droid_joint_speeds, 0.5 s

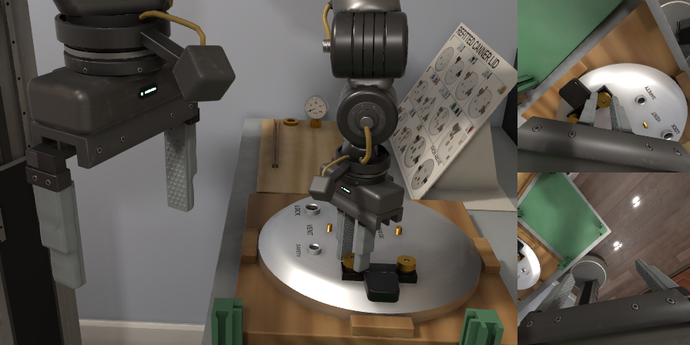R joints 100 44 -113 105 -72 3 150, 502 -329 335, 0 0 -100, 0 -100 0, 110. L joints 75 -3 -129 60 -50 4 -135, 534 62 105, 0 0 -100, -91 43 0, 23. Torso joints 946. Base. Camera 777 -625 567, -45 78 -43, 86 50 2

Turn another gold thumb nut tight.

[0.00, 0.00, 0.00, 0.00, 0.00, 0.00, 0.00, 0.00, 0.00, 0.00, 0.00, 0.00, 0.00, 0.00, -0.01, 0.65, 0.000, 0.000, 0.000, 0.000]
